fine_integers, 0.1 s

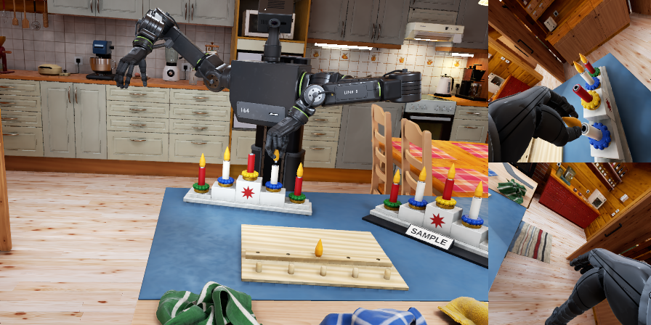R 494 -282 336, 0 0 -100, 100 0 0, 81, tips 13 -10 103, 18 89 104, 3 90 105, -11 90 102, -24 88 86. L 416 181 170, 0 0 -100, -74 68 0, 10, tips 13 -27 104, 20 -50 105, 6 -50 105, -8 -36 47, -18 -35 43. Base. Camera 1595 601 480, -88 -39 -26, -42 90 7
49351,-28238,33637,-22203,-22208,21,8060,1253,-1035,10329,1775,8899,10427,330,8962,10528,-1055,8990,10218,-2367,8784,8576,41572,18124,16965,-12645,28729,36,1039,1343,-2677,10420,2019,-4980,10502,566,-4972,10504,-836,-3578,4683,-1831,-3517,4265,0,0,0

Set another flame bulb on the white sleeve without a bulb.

49340,-28235,33643,-22206,-22212,17,8060,1252,-1034,10329,1776,8898,10428,330,8961,10528,-1056,8989,10218,-2368,8783,8577,41463,18099,16809,-12690,28831,-499,0,1488,-3998,10012,1892,-4318,10246,484,-4223,10153,-843,-3593,4652,-1802,-3523,4278,1,1,2
